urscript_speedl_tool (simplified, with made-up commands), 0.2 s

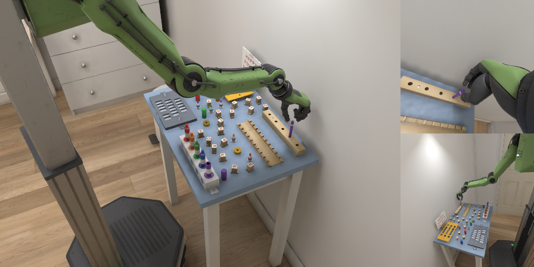R 282 804 916, 0 100 0, 98 0 20, 20, tips 15 30 124, 23 64 125, 6 65 125, -10 40 66. Base. Camera 927, -3 69 73, 100 4 0

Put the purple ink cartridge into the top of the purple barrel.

speedl(in_tool([0.000, 0.000, 0.000, 0.00, 0.00, 0.00]), a=5)
rq_move(203)
set_thumb([0.000, 0.000, 0.000])
set_index([0.000, 0.000, 0.000])
set_middle([0.000, 0.000, 0.000])
set_ring([0.000, 0.000, 0.000])
set_base([0.000, 0.000, 0.00])
